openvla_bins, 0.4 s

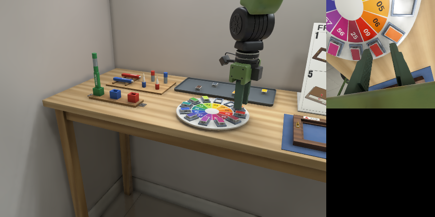R 238 -8 790, 1 91 42, 63 -33 71, 34. Base. Camera 361, 0 -91 -41

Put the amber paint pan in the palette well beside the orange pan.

133 111 153 128 181 152 83 128 128 128
